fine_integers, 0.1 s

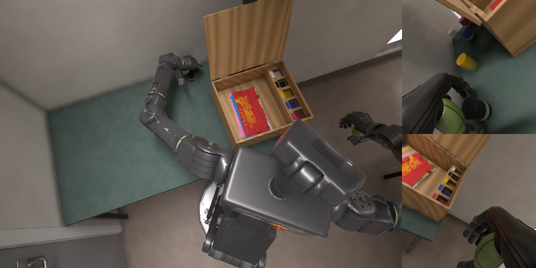R 391 -248 214, 0 0 -100, 86 51 0, 38, tips 8 6 124, 21 62 125, 4 57 125, -12 58 122, -28 59 109. L 532 478 50, 13 12 -98, -70 71 0, 59, tips 15 -10 124, 24 -84 125, 6 -84 125, -10 -40 66, -21 -39 59. Base. Camera -123 153 1194, 30 14 -95, 33 -94 -3
39141,-24823,21353,-15585,-27275,59,3787,831,645,12360,2087,6194,12525,415,5670,12510,-1235,5758,12167,-2808,5917,10948,53247,47838,4991,-11291,27560,946,5933,1517,-981,12434,2362,-8446,12538,604,-8382,12482,-999,-4037,6577,-2139,-3893,5946,0,0,0

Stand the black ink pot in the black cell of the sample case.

39142,-24845,21348,-15587,-27275,52,3786,850,656,12364,2090,6206,12529,382,5652,12502,-1234,5788,12176,-2802,5923,10947,53252,47853,5006,-11293,27555,955,5395,1517,-1481,12435,2362,-7946,12538,604,-7882,12482,-1004,-4038,6574,-2130,-3898,5944,3,-6,1
